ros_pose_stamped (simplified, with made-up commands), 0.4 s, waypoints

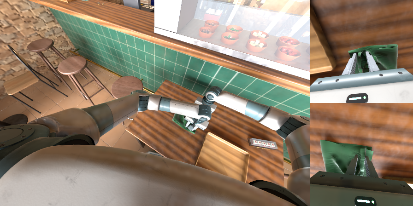R 545 -229 804, -4 2 -100, -38 -93 0, 28. L 429 -180 806, 5 -2 -100, 38 93 0, 36. Base. Camera 124 13 1543, 52 12 -85, 23 -97 0
right_pose: {position: {x: 0.5447, y: -0.2291, z: 0.8044}, orientation: {x: -0.981, y: 0.192, z: 0.024, w: 0.007}}
right_gripper: {position: 0.0283}
left_pose: {position: {x: 0.4292, y: -0.1798, z: 0.8057}, orientation: {x: 0.193, y: 0.981, z: -0.003, w: 0.027}}
left_gripper: {position: 0.0361}
base: {forward: 0.0000, left: 0.0000, turn_left: 0.000}

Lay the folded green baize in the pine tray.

right_pose: {position: {x: 0.5257, y: -0.2740, z: 0.8022}, orientation: {x: -0.981, y: 0.193, z: 0.025, w: 0.007}}
left_pose: {position: {x: 0.4121, y: -0.2219, z: 0.8376}, orientation: {x: 0.193, y: 0.981, z: -0.003, w: 0.026}}
left_gripper: {position: 0.0442}
base: {forward: 0.0001, left: 0.0001, turn_left: 0.000}
